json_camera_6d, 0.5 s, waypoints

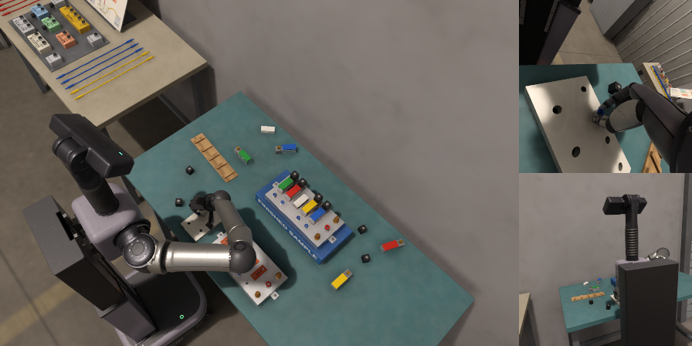R -232 156 1576, -4 51 86, -90 -39 19, 3, tips 13 28 104, 13 51 105, 5 37 59, -8 34 52. Base. Camera 2323, 4 -51 -86
{"arm": {"position": [-0.232, 0.156, 1.576], "rotation": [-0.431, 0.767, -0.475, -0.902, -0.387, 0.194], "gripper": 0.003, "thumb": [0.013, 0.028, 0.104], "index": [0.013, 0.051, 0.105], "middle": [0.005, 0.037, 0.059], "ring": [-0.008, 0.034, 0.052]}, "base": [0.000, 0.000, 0.000]}

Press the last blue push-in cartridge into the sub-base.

{"arm": {"position": [-0.198, 0.172, 1.517], "rotation": [-0.451, 0.758, -0.471, -0.892, -0.404, 0.204], "gripper": 0.000, "thumb": [0.014, 0.040, 0.100], "index": [0.015, 0.040, 0.101], "middle": [0.005, 0.037, 0.055], "ring": [-0.008, 0.034, 0.049]}, "base": [0.000, 0.000, 0.000]}
